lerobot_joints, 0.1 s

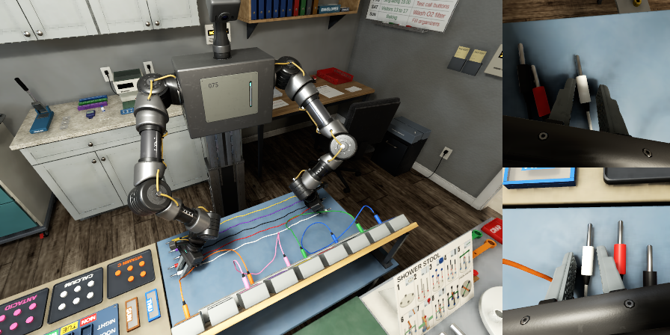R joints 61 17 -128 82 -75 -42 66, 416 -338 16, 18 -55 -82, -95 -31 -1, 27. L joints 59 20 -130 91 -82 -47 78, 362 368 25, 18 58 -80, 95 -30 0, 27. Torso joints 930. Base. Camera 953 -230 944, -72 27 -64, 36 93 -1
{"right_j1.pos": 61.3, "right_j2.pos": 16.9, "right_j3.pos": -127.8, "right_j4.pos": 81.9, "right_j5.pos": -74.7, "right_j6.pos": -41.8, "right_j7.pos": 65.6, "right_grip.pos": 25, "left_j1.pos": 59.5, "left_j2.pos": 20.0, "left_j3.pos": -130.4, "left_j4.pos": 91.5, "left_j5.pos": -81.6, "left_j6.pos": -46.8, "left_j7.pos": 78.2, "left_grip.pos": 25, "t1.pos": 929.9, "forward.pos": 0.0, "left.pos": 0.0, "turn_left.pos": 0.0}

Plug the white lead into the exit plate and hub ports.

{"right_j1.pos": 60.1, "right_j2.pos": 13.8, "right_j3.pos": -130.4, "right_j4.pos": 81.6, "right_j5.pos": -77.8, "right_j6.pos": -46.0, "right_j7.pos": 66.5, "right_grip.pos": 25, "left_j1.pos": 57.8, "left_j2.pos": 17.6, "left_j3.pos": -131.0, "left_j4.pos": 87.6, "left_j5.pos": -83.3, "left_j6.pos": -46.6, "left_j7.pos": 79.4, "left_grip.pos": 25, "t1.pos": 930.0, "forward.pos": 0.1, "left.pos": 0.0, "turn_left.pos": 0.0}
